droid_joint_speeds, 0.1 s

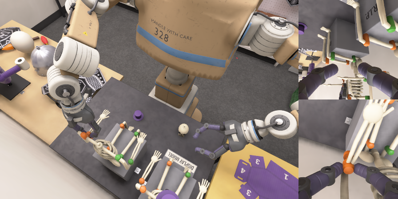R joints 113 -11 -127 40 -68 41 38, 545 -87 266, 17 8 -98, -31 95 2, 12, tips 0 -14 146, 0 14 146. L joints 89 82 -89 131 -40 6 -7, 376 241 252, 41 -65 -64, 85 53 0, 28, tips 0 22 146, 0 -22 146. Torso joints 523. Base. Camera 610 195 832, -43 -27 -86, -52 85 0

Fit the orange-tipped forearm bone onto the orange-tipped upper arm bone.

[-0.05, -0.02, -0.04, -0.05, 0.03, 0.01, 0.00, 1.00, 0.000, 0.000, 0.000, 0.000, 0.000, 0.000, 0.00, 0.00, 0.00, 0.00, 0.00, 0.00, 0.00, 0.78, 0.000, 0.000, 0.000, 0.000, 0.000, 0.000, 0.000, 0.000, 0.000, 0.00]
